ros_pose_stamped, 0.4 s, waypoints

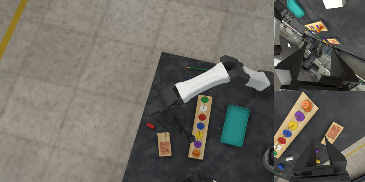R 394 -22 80, -3 14 -99, 60 79 10, 30. L 301 141 119, 16 -85 -50, 79 42 -46, 75. Camera 342 571 1801, 13 -40 -91, -98 -17 -7
right_pose: {position: {x: 0.3944, y: -0.0224, z: 0.0798}, orientation: {x: -0.316, y: -0.946, z: -0.063, w: 0.035}}
right_gripper: {position: 0.0304}
left_pose: {position: {x: 0.3009, y: 0.1409, z: 0.1188}, orientation: {x: 0.350, y: 0.793, z: -0.411, w: 0.282}}
left_gripper: {position: 0.0750}

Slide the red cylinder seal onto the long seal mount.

right_pose: {position: {x: 0.4515, y: -0.0458, z: 0.0750}, orientation: {x: -0.260, y: -0.953, z: 0.003, w: -0.155}}
